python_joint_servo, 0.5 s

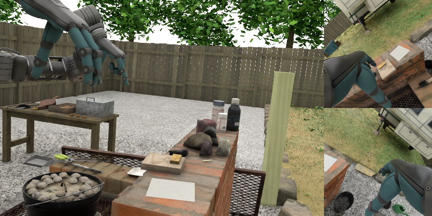R joints 100 40 -69 91 -110 94 -134, 609 -185 1238, 0 0 -100, 100 0 0, 96, tips 15 -12 123, 21 106 124, 4 106 125, -13 107 122. L joints 82 68 -48 124 76 -98 49, 467 282 1195, 0 0 -100, -100 0 0, 72, tips 15 12 123, 15 -105 124, 6 -44 75, -10 -40 67. Torso joints 333. Base. Camera 929 -663 1279, -28 95 -16, 95 29 8
right.servo_j([1.751, 0.695, -1.197, 1.582, -1.923, 1.634, -2.331])
right.gripper.move(0.096)
right.move_thumb(0.015, -0.012, 0.123)
right.move_index(0.021, 0.106, 0.124)
right.move_middle(0.004, 0.106, 0.125)
right.move_ring(-0.013, 0.107, 0.122)
left.servo_j([1.426, 1.185, -0.835, 2.158, 1.335, -1.705, 0.852])
left.gripper.move(0.072)
left.move_thumb(0.015, 0.012, 0.123)
left.move_index(0.015, -0.105, 0.124)
left.move_middle(0.006, -0.044, 0.075)
left.move_ring(-0.010, -0.040, 0.067)
torso.move(0.333)
base.move(0.000, 0.000, 0.000)

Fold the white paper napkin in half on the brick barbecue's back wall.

right.servo_j([1.751, 0.694, -1.197, 1.581, -1.923, 1.633, -2.332])
left.servo_j([1.419, 1.079, -0.886, 2.092, 1.249, -1.708, 0.881])
left.gripper.move(0.046)
left.move_thumb(0.015, -0.005, 0.125)
left.move_index(0.015, -0.084, 0.126)
left.move_ring(-0.010, -0.040, 0.066)
